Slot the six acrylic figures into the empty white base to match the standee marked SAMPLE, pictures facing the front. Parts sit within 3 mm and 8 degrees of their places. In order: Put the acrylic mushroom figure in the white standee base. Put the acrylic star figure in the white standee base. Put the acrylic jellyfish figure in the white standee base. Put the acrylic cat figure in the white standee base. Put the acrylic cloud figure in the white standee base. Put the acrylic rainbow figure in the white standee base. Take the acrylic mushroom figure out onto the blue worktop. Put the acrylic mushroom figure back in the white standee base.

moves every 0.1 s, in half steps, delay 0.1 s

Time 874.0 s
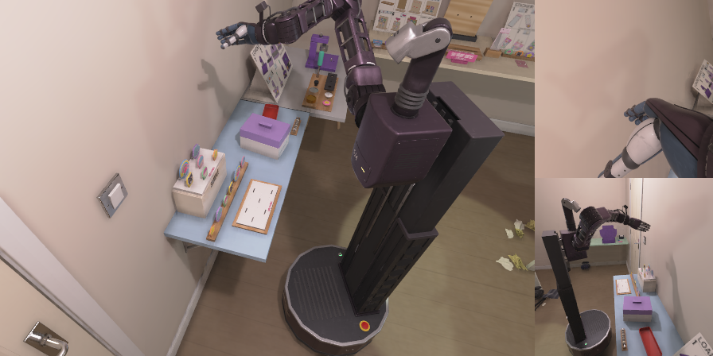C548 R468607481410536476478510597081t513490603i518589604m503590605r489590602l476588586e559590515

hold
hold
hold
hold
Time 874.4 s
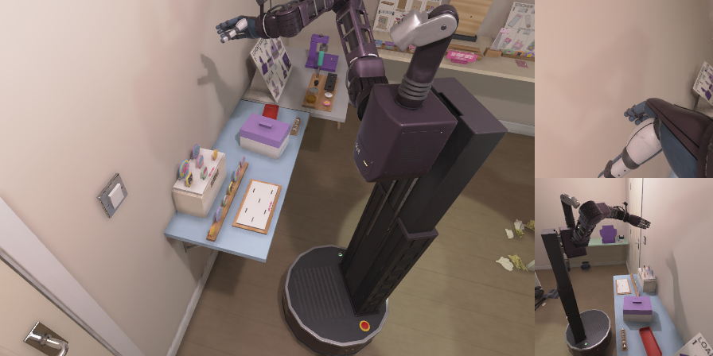C548 R468604481410536476478510597081t513490603i518589604m503590605r489590602l476588586e559586516

hold
B500503498
B501512494
B503524487
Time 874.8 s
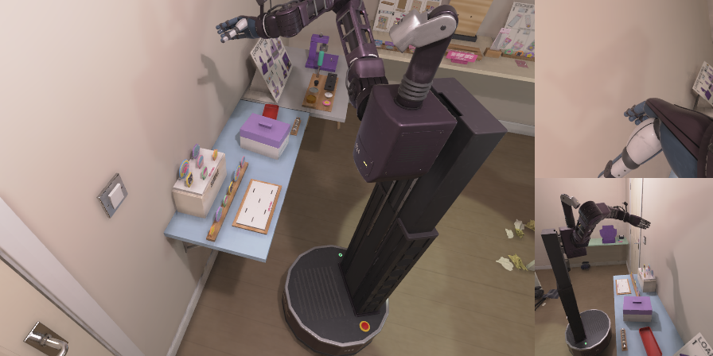C548 R468604481410536476478511597081t513490603i518589604m503590605r489590602l476588586e559586515

R500496487 B504536480
B505547475
B507556471
B508561468
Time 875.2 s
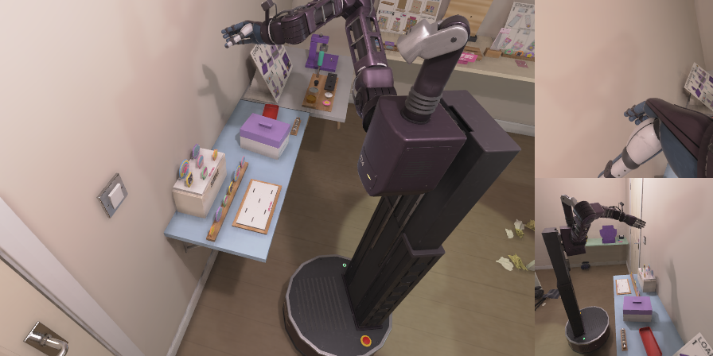C548 R473604472408536482484510598081t513490603i518589604m503590605r489590602l476588586e565585502

B508563466
B507562466
B507559468
B507554471
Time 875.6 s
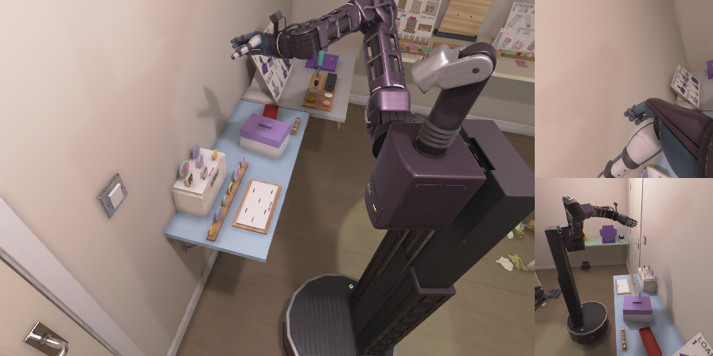C548 R480604457407536491495510599081t513490603i518589604m503590605r489590602l476588586e574586478

B506546476
B504536481
B502524487
B501510494
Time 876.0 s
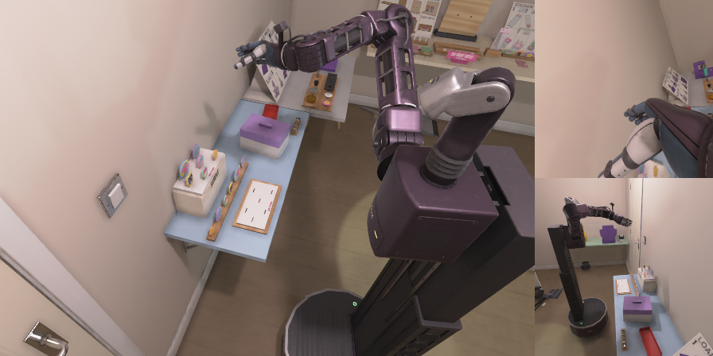C548 R483604445407536498501510599081t513490603i518589604m503590605r489590602l476588586e579586460

hold
hold
hold
hold
